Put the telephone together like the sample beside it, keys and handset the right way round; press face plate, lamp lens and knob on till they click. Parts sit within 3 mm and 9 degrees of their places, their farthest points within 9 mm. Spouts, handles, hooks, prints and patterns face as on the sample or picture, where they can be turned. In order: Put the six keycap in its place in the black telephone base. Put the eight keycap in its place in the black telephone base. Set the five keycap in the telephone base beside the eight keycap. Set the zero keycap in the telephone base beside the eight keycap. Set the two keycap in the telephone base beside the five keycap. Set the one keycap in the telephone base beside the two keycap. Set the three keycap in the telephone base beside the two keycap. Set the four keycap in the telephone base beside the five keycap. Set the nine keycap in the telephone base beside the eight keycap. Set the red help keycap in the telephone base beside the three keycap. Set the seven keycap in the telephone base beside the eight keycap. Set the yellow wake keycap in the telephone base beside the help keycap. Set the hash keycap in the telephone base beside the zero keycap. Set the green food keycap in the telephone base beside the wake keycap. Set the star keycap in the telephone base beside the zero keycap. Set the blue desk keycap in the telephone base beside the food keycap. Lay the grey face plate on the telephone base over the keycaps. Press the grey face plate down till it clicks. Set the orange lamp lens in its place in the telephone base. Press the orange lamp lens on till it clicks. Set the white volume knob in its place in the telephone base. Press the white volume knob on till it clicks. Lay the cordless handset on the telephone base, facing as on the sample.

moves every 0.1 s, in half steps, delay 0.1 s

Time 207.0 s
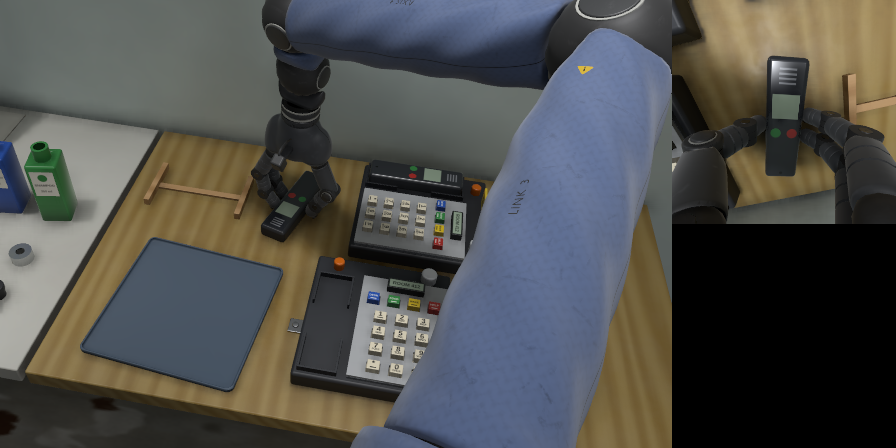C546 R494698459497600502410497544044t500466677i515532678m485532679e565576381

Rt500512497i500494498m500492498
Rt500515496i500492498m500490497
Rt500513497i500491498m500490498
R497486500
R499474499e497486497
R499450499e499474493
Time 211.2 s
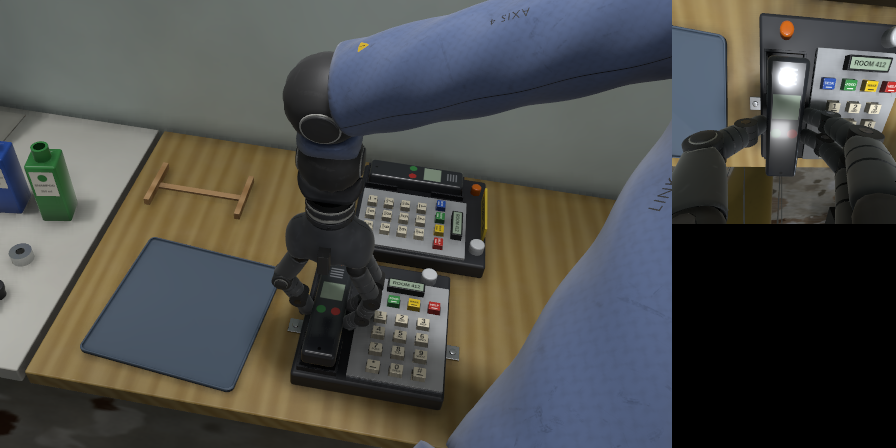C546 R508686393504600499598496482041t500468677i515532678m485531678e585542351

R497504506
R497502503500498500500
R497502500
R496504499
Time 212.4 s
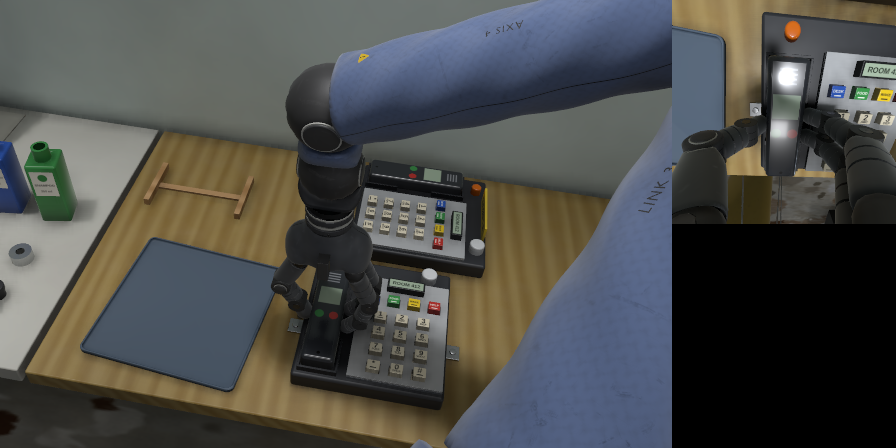C546 R507691395503600499599497484041t500468677i515532678m485531678e585545353

hold
Rt500509498i500493499m500492498
Rt500503499i500498499m500497499
Rt500499500i500501500m500501500
Rt500498500i500502500m500502500
Rt500497500i500503500m500503500
Rt500496500i500504500m500504500
Ri500504500m500504500
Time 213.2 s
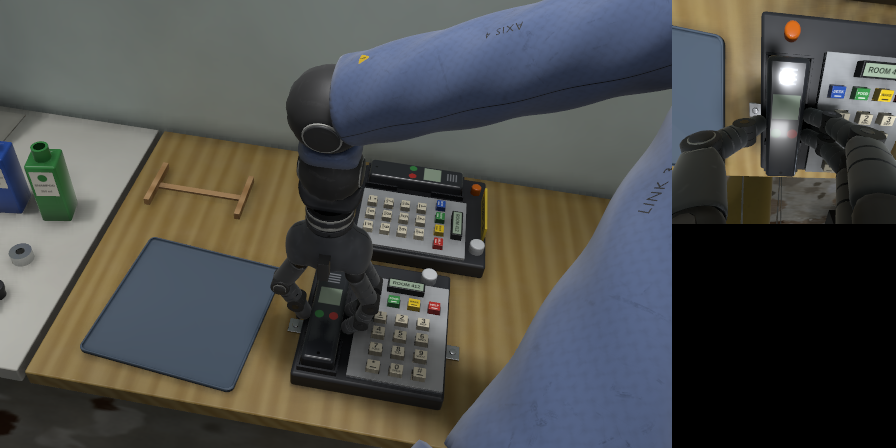C546 R507691395503600499599497484046t500466677i515534678m485533678e585546353

R499498499t500497500i500502500
hold
R497498497m500503500
R496498499
R496494499m500503500
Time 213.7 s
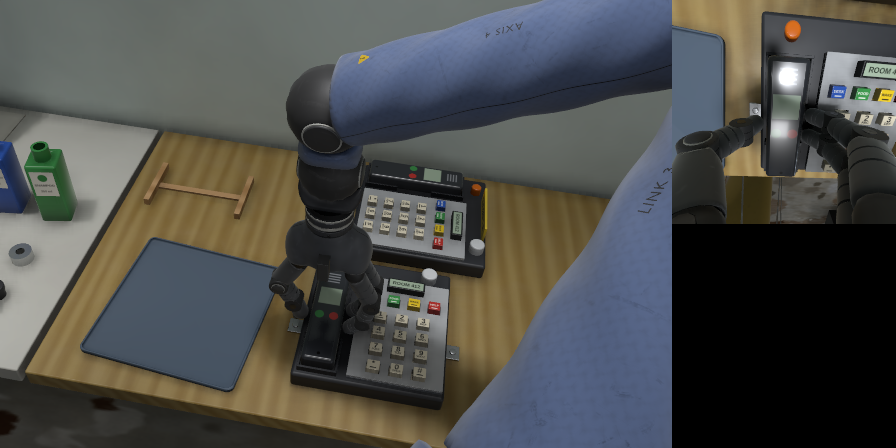C546 R507691395503600499599497484052t500462677i515536678m485536678e585546353

R497488500t500496500i500504500m500507500
R497482500t500490500i500511500m500511500
R497476497m500509500
R497456494e503474477
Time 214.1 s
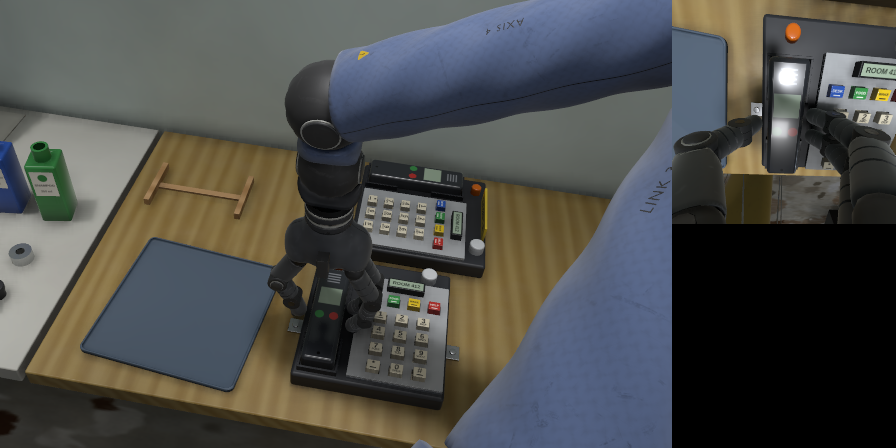C546 R507689395503600499599497484060t500458677i515540678m485542678e585544353

R497438492e504460467
R497426480e508456458
R495424468e512458453
R495426462e512460450
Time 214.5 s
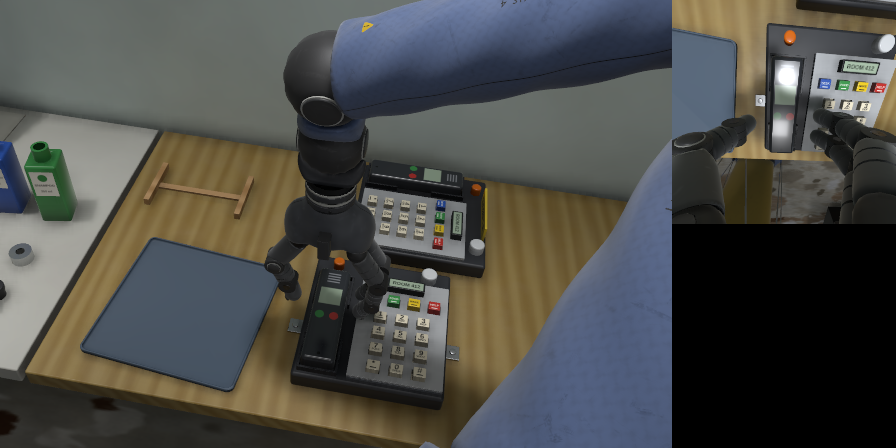C546 R507678393503600499599497484073t500452677i515547678m485547678e586536346

R497430463
R498450473
R497470486
R497488494
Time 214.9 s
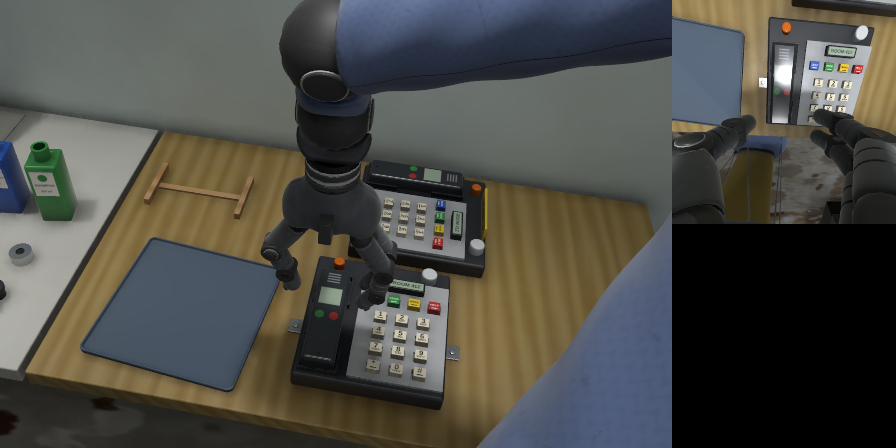C546 R507664386503600499599497484073t500452677i515547678m485547678e588528336

hold
hold
hold
hold
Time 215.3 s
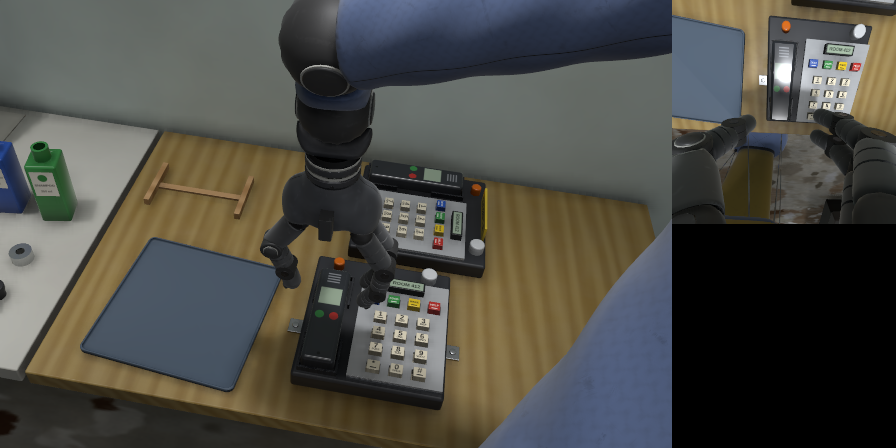C546 R507663385503600499599497484073t500452677i515547678m485547678e588528335

hold
hold
hold
hold
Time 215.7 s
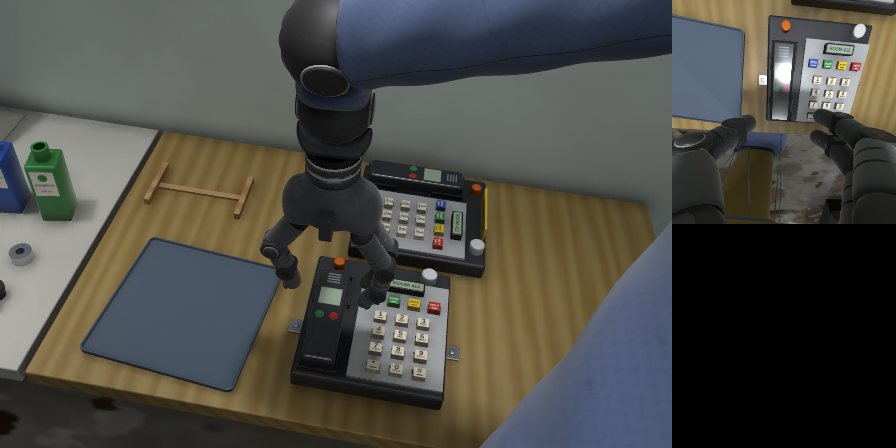C546 R507662385503600499599497484073t500452677i515547678m485547678e588528335

hold
hold
hold
hold
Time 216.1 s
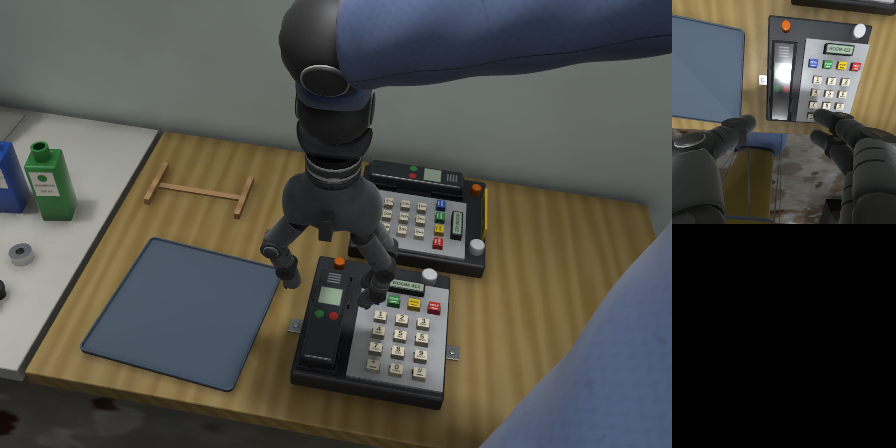C546 R507663385503600499599497484073t500452677i515547678m485547678e588528335

done
